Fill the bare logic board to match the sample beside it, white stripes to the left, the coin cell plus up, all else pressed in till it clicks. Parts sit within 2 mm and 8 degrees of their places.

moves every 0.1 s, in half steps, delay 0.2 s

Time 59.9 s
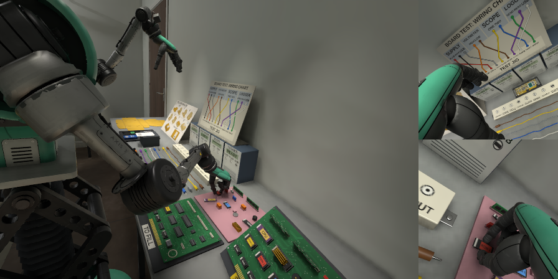C519 R518619426500600500592500538004t515533624i515561626m506544573r490540565l479539558e473560333 L452500481499600500417499445096t515512623i521394624m504394625r487393622l472396602e374511484

hold
R500496498
R498488498
R497472496
R492456491
R477452476500498500500
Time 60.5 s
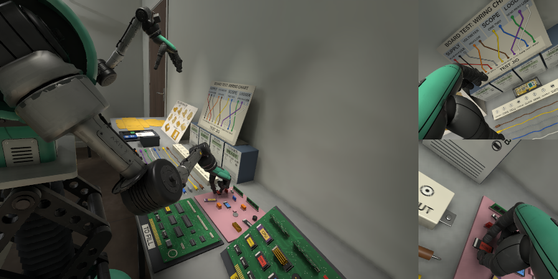C519 R517616426500600500592500538004t515533624i515561625m506544573r490540565l479539558e473560332 L452500481499600500417499445096t515512623i521394624m504394625r487393622l472396602e374511484

R457458455
R441470436498498500500
R431478426498498500500e490508416
R426488420e486502413
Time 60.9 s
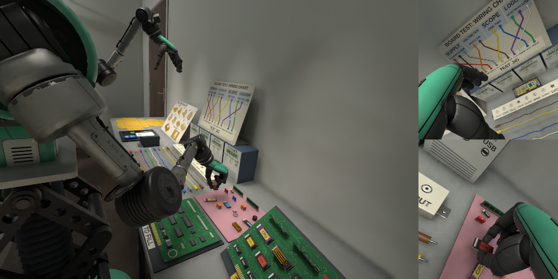C519 R511608419500600500592500539004t515533624i515561625m506544573r490540565l479539558e474561325 L452500481499600499417499445096t515512623i521394624m504394625r487393622l472396602e374511484

R424494421500498502500e482498414
R424498421498496502500
R424504421
R426506420498498500500
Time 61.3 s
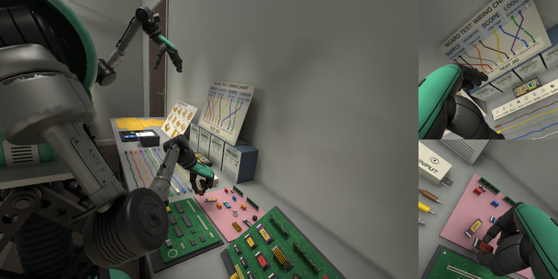C519 R494605400500600500591499541004t515533624i515561625m506544573r490540565l479539558e470561303 L452500480499600499417499445096t515512623i521394624m504394625r487393622l472396602e374511484

R428510422500498500500
R436520433
R452530450498498502500
R472534469e493488475
